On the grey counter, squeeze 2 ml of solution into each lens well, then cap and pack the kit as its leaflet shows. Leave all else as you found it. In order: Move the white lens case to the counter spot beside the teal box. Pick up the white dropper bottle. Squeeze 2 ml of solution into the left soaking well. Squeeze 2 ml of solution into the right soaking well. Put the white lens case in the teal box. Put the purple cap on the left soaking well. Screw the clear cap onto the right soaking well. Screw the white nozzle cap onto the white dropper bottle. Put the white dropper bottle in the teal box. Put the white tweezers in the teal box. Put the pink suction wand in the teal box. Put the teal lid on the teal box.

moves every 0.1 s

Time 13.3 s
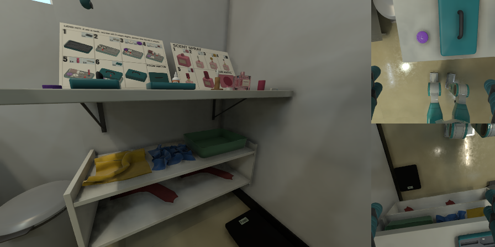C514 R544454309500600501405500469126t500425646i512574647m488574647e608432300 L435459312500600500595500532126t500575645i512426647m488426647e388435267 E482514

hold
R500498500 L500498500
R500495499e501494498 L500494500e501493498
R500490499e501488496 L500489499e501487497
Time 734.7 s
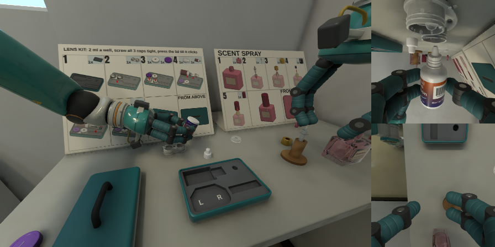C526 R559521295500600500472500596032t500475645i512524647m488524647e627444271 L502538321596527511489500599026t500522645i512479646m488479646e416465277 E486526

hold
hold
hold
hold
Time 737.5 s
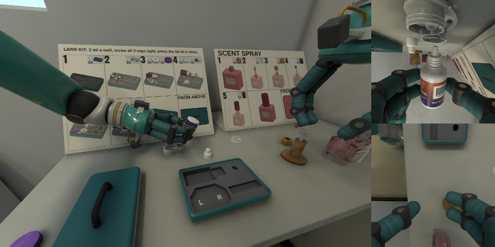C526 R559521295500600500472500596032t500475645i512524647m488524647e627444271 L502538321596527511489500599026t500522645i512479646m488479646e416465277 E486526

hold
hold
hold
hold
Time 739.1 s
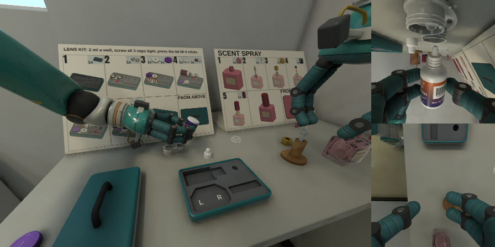C526 R559521295500600500472500596032t500475645i512524647m488524647e627444271 L502538321596527511489500599026t500522645i512479646m488479646e416465277 E486526

hold
hold
hold
hold
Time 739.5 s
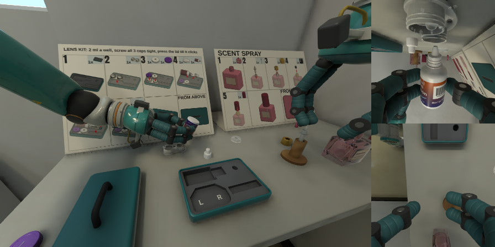C526 R559521295500600500472500596032t500475645i512524647m488524647e627444271 L502538321596527511489500599026t500522645i512479646m488479646e416465277 E486526

hold
hold
hold
hold
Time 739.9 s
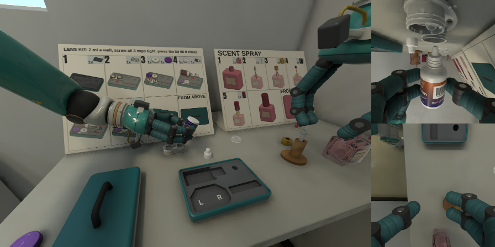C526 R559521295500600500472500596032t500475645i512524647m488524647e627444271 L502538321596527511489500599026t500522645i512479646m488479646e416465277 E486526

hold
hold
hold
hold
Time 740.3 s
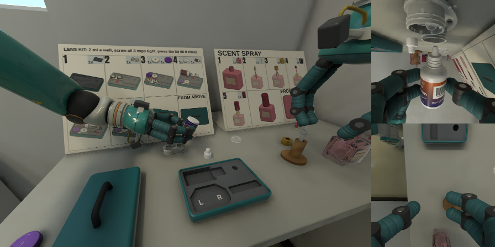C526 R559521295500600500472500596032t500475645i512524647m488524647e627444271 L502538321596527511489500599026t500522645i512479646m488479646e416465277 E486526

hold
hold
hold
hold
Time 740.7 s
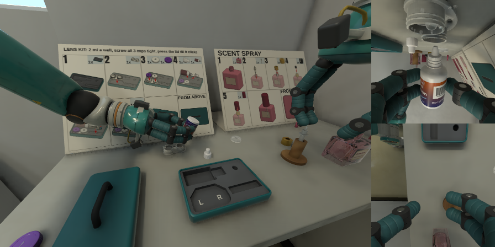C526 R559521295500600500472500596032t500475645i512524647m488524647e627444271 L502538321596527511489500599026t500522645i512479646m488479646e416465277 E486526

hold
hold
hold
hold
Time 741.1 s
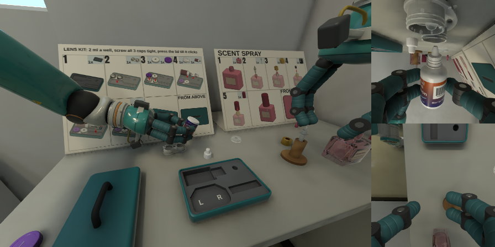C526 R559521295500600500472500596032t500475645i512524647m488524647e627444271 L502538321596527511489500599026t500522645i512479646m488479646e416465277 E486526

hold
hold
hold
hold
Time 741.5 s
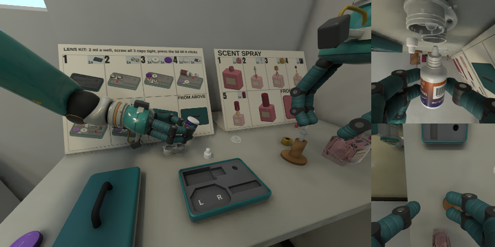C526 R559521295500600500472500596032t500475645i512524647m488524647e627444271 L502538321596527511489500599026t500522645i512479646m488479646e416465277 E486526

hold
hold
hold
hold
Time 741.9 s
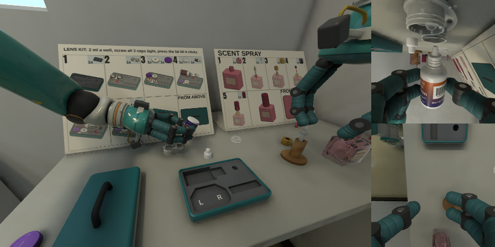C526 R559521295500600500472500596032t500475645i512524647m488524647e627444271 L502538321596527511489500599026t500522645i512479646m488479646e416465277 E486526

hold
hold
hold
hold
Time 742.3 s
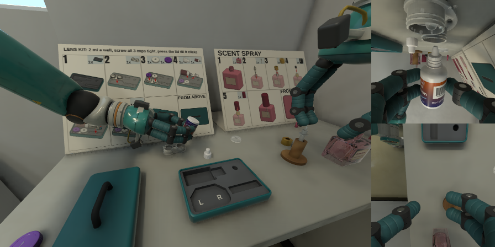C526 R559521295500600500472500596032t500475645i512524647m488524647e627444271 L502538321596527511489500599026t500522645i512479646m488479646e416465277 E486526

hold
hold
hold
hold
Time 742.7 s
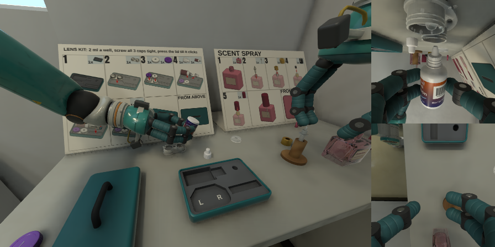C526 R559521295500600500472500596032t500475645i512524647m488524647e627444271 L502538321596527511489500599026t500522645i512479646m488479646e416465277 E486526

hold
hold
hold
hold
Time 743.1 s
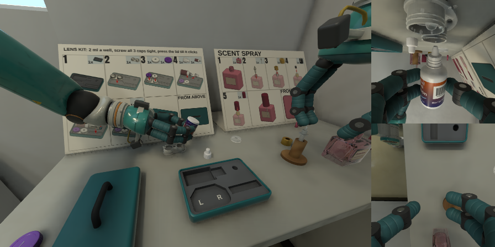C526 R559521295500600500472500596032t500475645i512524647m488524647e627444271 L502538321596527511489500599026t500522645i512479646m488479646e416465277 E486526

hold
hold
hold
hold
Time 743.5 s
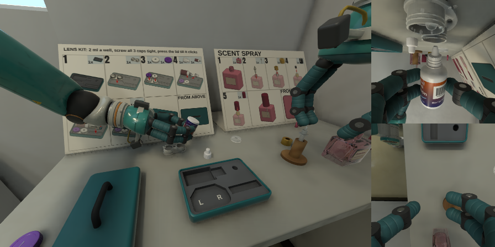C526 R559521295500600500472500596032t500475645i512524647m488524647e627444271 L502538321596527511489500599026t500522645i512479646m488479646e416465277 E486526

hold
hold
hold
hold
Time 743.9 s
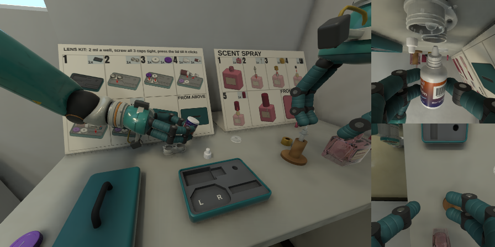C526 R559521295500600500472500596032t500475645i512524647m488524647e627444271 L502538321596527511489500599026t500522645i512479646m488479646e416465277 E486526

hold
hold
hold
hold
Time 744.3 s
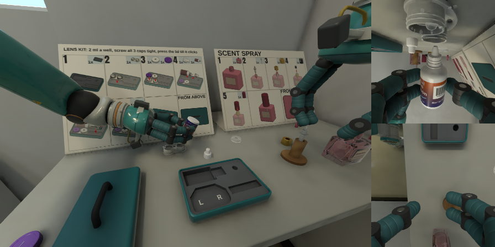C526 R559521295500600500472500596032t500475645i512524647m488524647e627444271 L502538321596527511489500599026t500522645i512479646m488479646e416465277 E486526

hold
hold
hold
hold
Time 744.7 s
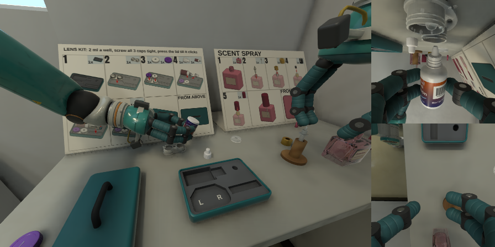C526 R559521295500600500472500596032t500475645i512524647m488524647e627444271 L502538321596527511489500599026t500522645i512479646m488479646e416465277 E486526

hold
hold
hold
hold
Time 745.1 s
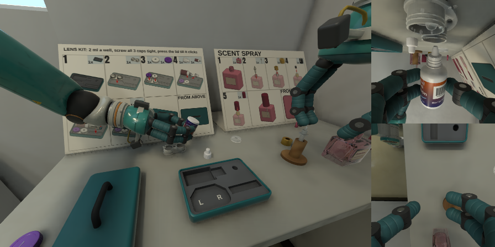C526 R559521295500600500472500596032t500475645i512524647m488524647e627444271 L502538321596527511489500599026t500522645i512479646m488479646e416465277 E486526

hold
hold
hold
hold
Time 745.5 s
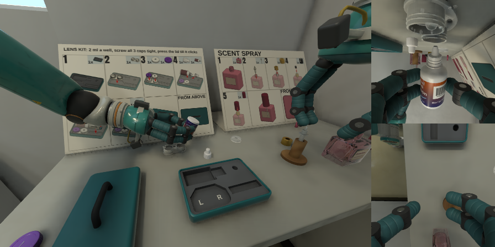C526 R559521295500600500472500596032t500475645i512524647m488524647e627444271 L502538321596527511489500599026t500522645i512479646m488479646e416465277 E486526

hold
hold
hold
hold
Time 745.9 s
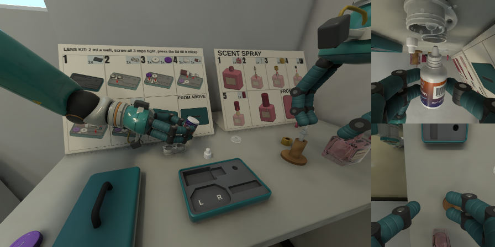C526 R559521295500600500472500596032t500475645i512524647m488524647e627444271 L502538321596527511489500599026t500522645i512479646m488479646e416465277 E486526

hold
hold
hold
hold
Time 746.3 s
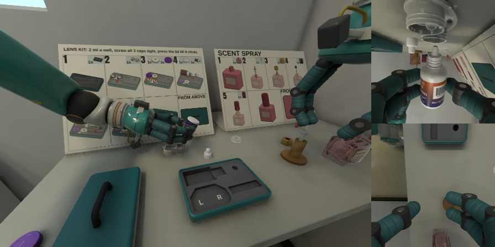C526 R559521295500600500472500596032t500475645i512524647m488524647e627444271 L502538321596527511489500599026t500522645i512479646m488479646e416465277 E486526

hold
hold
hold
hold
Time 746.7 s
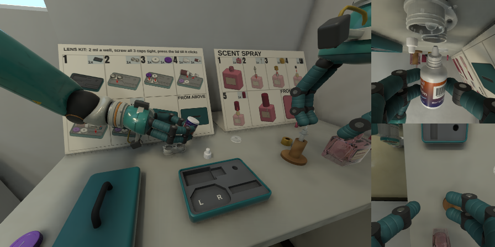C526 R559521295500600500472500596032t500475645i512524647m488524647e627444271 L502538321596527511489500599026t500522645i512479646m488479646e416465277 E486526

hold
hold
hold
hold
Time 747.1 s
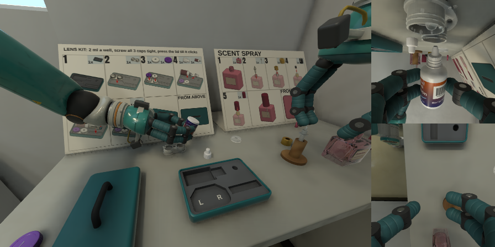C526 R559521295500600500472500596032t500475645i512524647m488524647e627444271 L502538321596527511489500599026t500522645i512479646m488479646e416465277 E486526

hold
hold
hold
hold
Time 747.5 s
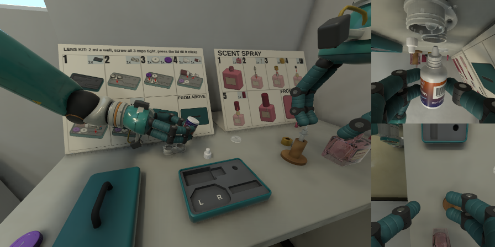C526 R559521295500600500472500596032t500475645i512524647m488524647e627444271 L502538321596527511489500599026t500522645i512479646m488479646e416465277 E486526

hold
hold
hold
hold
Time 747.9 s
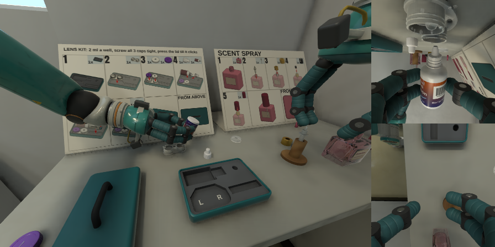C526 R559521295500600500472500596032t500475645i512524647m488524647e627444271 L502538321596527511489500599026t500522645i512479646m488479646e416465277 E486526

hold
hold
hold
hold
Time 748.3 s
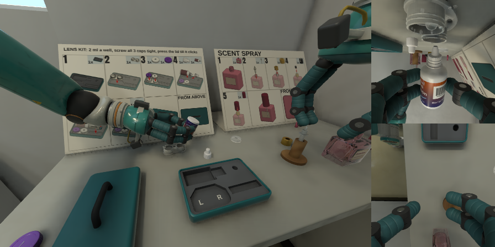C526 R559521295500600500472500596032t500475645i512524647m488524647e627444271 L502538321596527511489500599026t500522645i512479646m488479646e416465277 E486526

hold
hold
hold
hold
